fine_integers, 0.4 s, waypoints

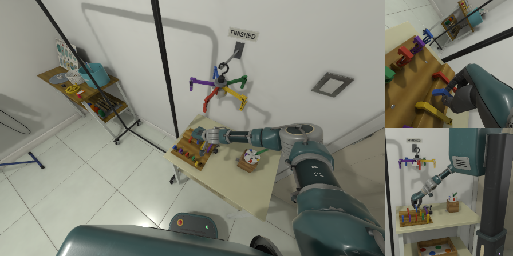R 569 27 78, 29 -9 -95, 42 91 3, 0, tips 15 36 124, 16 57 125, 7 44 67, -10 40 59, -21 40 54. Base. Camera 128 8 787, 59 8 -80, 13 -99 0
56862,2668,7805,6106,27696,-448,0,1495,3591,12384,1618,5717,12519,679,4426,6717,-967,4045,5909,-2111,3951,5375,0,0,0

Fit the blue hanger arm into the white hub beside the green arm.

55830,-5750,12012,3949,27976,-15,0,1694,4691,11984,1785,4556,12133,681,4429,6344,-1064,4225,5652,-2122,4058,5121,-6,-8,-2
